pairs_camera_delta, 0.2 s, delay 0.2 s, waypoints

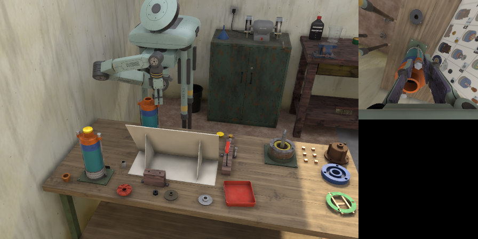R -119 -109 1785, 1 85 53, 19 52 -83, 25. Base. Camera 1142, 0 -85 -53

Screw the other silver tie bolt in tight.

position x=-2 y=-1 z=+2 rotation rx=-0.2 ry=-40.6 rz=-25.5 | base forward=+0 left=+0 turn_left=+0.0
